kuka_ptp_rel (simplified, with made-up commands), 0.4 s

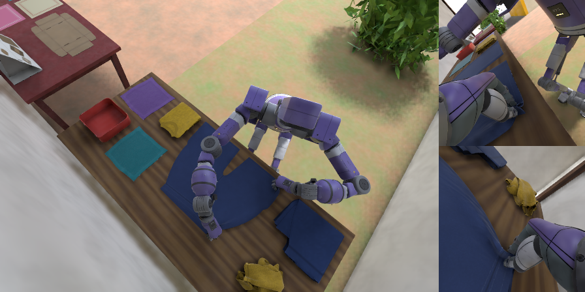R joints 119 25 -71 48 93 -61 -49, 739 -144 18, 19 -9 -98, 47 88 1, 1, tips 15 35 125, 21 50 126, 8 51 126, -12 47 122. L joints 100 57 -60 126 108 -76 -44, 375 107 17, 0 0 -100, 30 95 -1, 0, tips 14 -44 124, 20 -58 125, 3 -57 125, -13 -53 122. Torso joints 253. Base. Camera 850 -132 1196, -43 -12 -89, -38 92 6

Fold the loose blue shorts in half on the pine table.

R: PTP_REL {A1 1.63, A2 1.37, A3 0.70, A4 1.80, A5 -0.15, A6 -2.21, A7 1.22}
R: GRIP(0.0)
L: PTP_REL {A1 5.02, A2 -3.03, A3 2.52, A4 1.32, A5 2.96, A6 -2.98, A7 6.26}
